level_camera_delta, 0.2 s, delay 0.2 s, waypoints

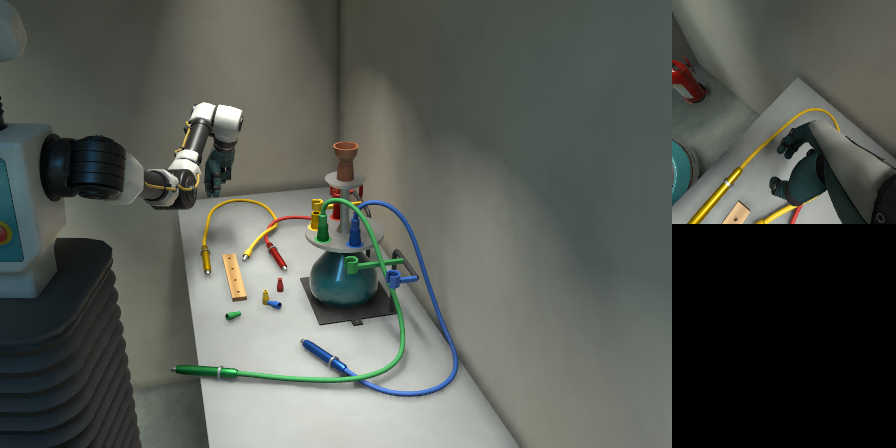R -338 764 1743, 0 92 -38, -40 35 84, 34, tips 15 22 124, 24 71 125, 7 71 125, -10 41 66, -22 39 60. Base. Camera 922, 0 44 90, 100 -1 0

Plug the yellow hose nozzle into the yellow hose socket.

R569567465519465505501t500499500i500501500m500501500r500500500l501500499 B500500500
